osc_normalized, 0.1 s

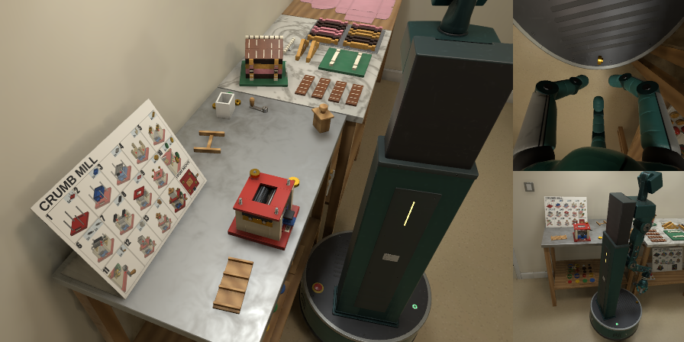R 221 -39 422, 0 0 -100, 65 76 0, 37, tips 0 -27 152, 23 13 152, -23 13 152. Base. Camera -933 261 1700, 71 16 -69, 21 -98 0

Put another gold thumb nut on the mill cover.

[0.001, 0.000, -0.082, 0.000, 0.000, 0.000, 0.50, 0.000, 0.000, 0.000, 0.000, 0.000, 0.000, 0.000, 0.000, 0.000, 0.000, 0.000, 0.000]
